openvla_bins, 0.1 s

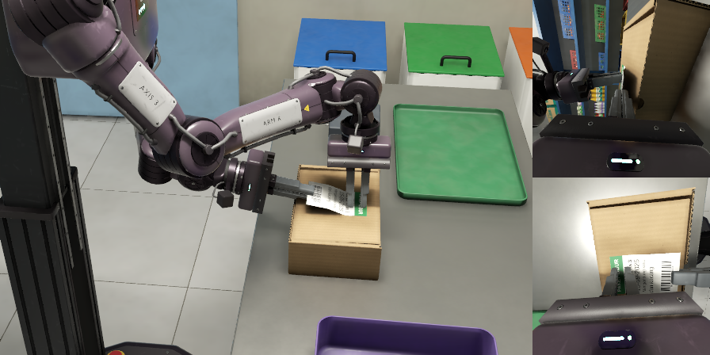R 168 41 1470, 1 91 41, -99 -3 11, 12. L 76 27 1480, 98 21 1, -18 81 56, 0. Base. Camera 944, 0 -83 -56

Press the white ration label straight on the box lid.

128 128 128 128 128 128 27 128 128 128 128 128 128 28 128 128 128
